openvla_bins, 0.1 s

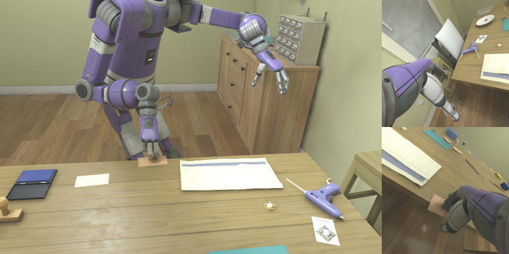R -140 96 1075, -4 84 54, 9 54 -84, 36, tips 14 21 124, 24 72 125, 6 72 125, -10 40 66. L 295 -151 1107, -3 88 47, -79 -31 52, 96, tips 15 12 123, 21 -106 124, 4 -106 125, -13 -107 122. Camera 612, 3 -88 -47

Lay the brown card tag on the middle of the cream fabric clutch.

128 126 127 120 128 127 98 128 128 128 128 128 128 128 128 128 128 128 128 128 128 128 128 128 128 255 128 128 128 128 128 128 128 128 128 128 128 128
